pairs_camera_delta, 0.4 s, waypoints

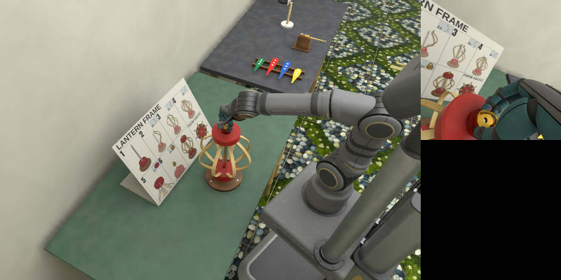R 55 -46 1035, 1 65 76, -35 -71 61, 20, tips 13 23 104, 21 56 105, 6 56 105. Base. Camera 1066, 0 -64 -77

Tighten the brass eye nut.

position x=+0 y=+0 z=+0 rotation rx=+0.3 ry=+28.9 rz=+34.5 grip=-14 thumb thumb_x=+2 thumb_y=+19 thumb_z=-6 index index_x=-2 index_y=-10 index_z=-3 middle middle_x=-1 middle_y=-11 middle_z=-4 | base forward=+0 left=+0 turn_left=+0.0
